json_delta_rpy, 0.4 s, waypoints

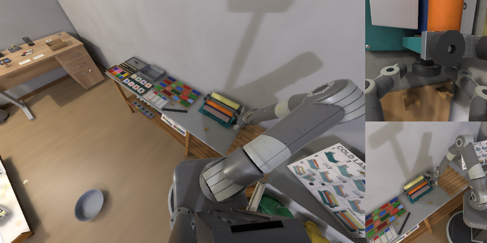R 515 -358 44, 43 -15 -89, 65 -63 42, 65, tips 0 -45 176, 30 125 157, 0 43 178, -30 124 157. Base. Camera 10 150 898, 54 -4 -84, -8 -100 0

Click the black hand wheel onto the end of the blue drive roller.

{"arm": {"position": {"x": -20.4, "y": 6.8, "z": 44.9}, "thumb": {"thumb_x": 0.0, "thumb_y": -0.5, "thumb_z": 0.0}, "index": {"index_x": 0.0, "index_y": -0.1, "index_z": 0.5}, "middle": {"middle_x": 0.0, "middle_y": 0.1, "middle_z": -0.1}, "ring": {"ring_x": 0.0, "ring_y": -0.5, "ring_z": 0.0}}}
